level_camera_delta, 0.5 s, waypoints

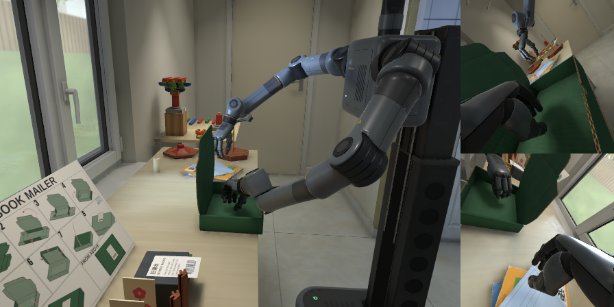R -23 414 1378, 4 99 9, -69 9 -71, 20, tips 17 29 123, 25 65 124, 6 65 125, -14 65 120. L 23 498 1031, -22 93 29, 35 35 -87, 21, tips 17 -28 124, 25 -65 125, 6 -65 124, -14 -65 121. Base. Camera 1242, 0 29 96, 100 -1 0

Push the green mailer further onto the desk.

R460488595492539507500t500500500i500499500m500500500r500500500 L491491526512460501501t500500500i500500501m500500500r500500499 B500500500
